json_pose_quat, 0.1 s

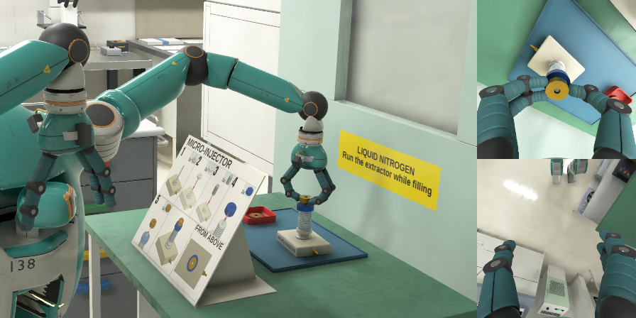R 354 -114 326, 0 0 -100, 0 100 0, 126, tips 0 -75 146, 12 74 147, -12 74 147. L 284 681 125, -1 0 -100, -100 -10 1, 26, tips 0 24 130, 12 -20 131, -12 -19 131. Base. Camera 1189 -831 696, -57 78 -26, 80 60 3
{"right": {"position": [0.354, -0.114, 0.326], "rotation": [0.002, -0.001, 1.000, 0.000], "gripper": 0.126, "thumb": [0.000, -0.075, 0.146], "index": [0.012, 0.074, 0.147], "middle": [-0.012, 0.074, 0.147]}, "left": {"position": [0.284, 0.681, 0.125], "rotation": [0.003, 0.741, -0.672, 0.000], "gripper": 0.026, "thumb": [0.000, 0.024, 0.130], "index": [0.012, -0.020, 0.131], "middle": [-0.012, -0.019, 0.131]}, "base": [0.000, 0.000, 0.000]}

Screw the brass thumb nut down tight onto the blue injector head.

{"left": {"position": [0.284, 0.680, 0.125], "rotation": [0.003, 0.740, -0.673, -0.001], "gripper": 0.024, "thumb": [0.000, 0.026, 0.130], "index": [0.012, -0.014, 0.130], "middle": [-0.012, -0.015, 0.131]}}
